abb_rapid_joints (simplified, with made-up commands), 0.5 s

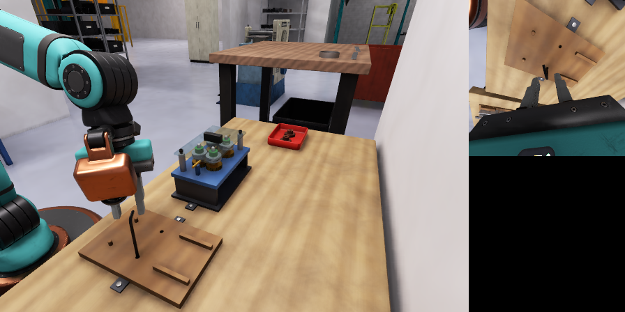R joints 1 -2 108 -11 66 58, 658 -52 108, 13 -18 -97, 82 57 1, 30. Camera 952 -309 412, -29 82 -49, 94 33 0
MoveAbsJ [1.1,-1.9,107.9,-11.3,66.2,58.4], v10, fine, tool0;
g_MoveTo 30.3;

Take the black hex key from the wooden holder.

MoveAbsJ [1.6,-0.7,110.5,-11.9,62.4,60.1], v80, fine, tool0;
